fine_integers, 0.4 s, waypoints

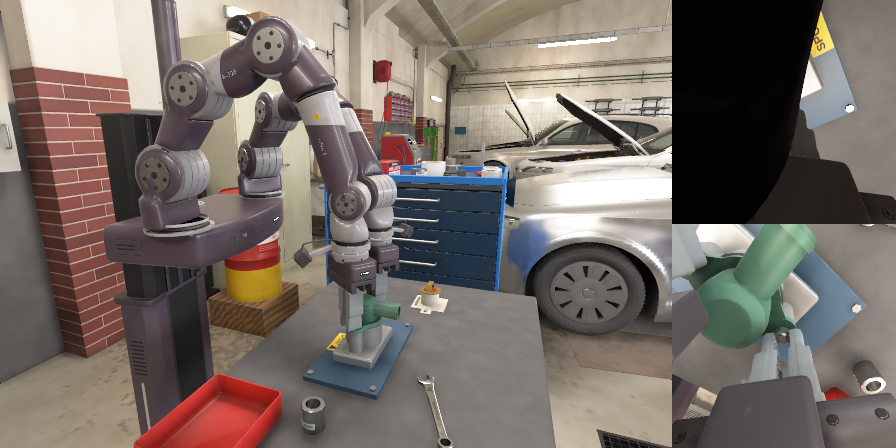R 401 -186 94, -1 0 -100, 66 -75 0, 12. L 431 -82 94, 0 0 -100, -66 75 -1, 12. Base. Camera 545 -829 433, -25 94 -23, 97 25 -2
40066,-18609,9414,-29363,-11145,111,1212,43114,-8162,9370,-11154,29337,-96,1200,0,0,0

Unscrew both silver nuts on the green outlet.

40911,-18886,9415,-21128,-23172,-60,12,42243,-7915,9389,-23231,21126,-157,1,-11,16,2
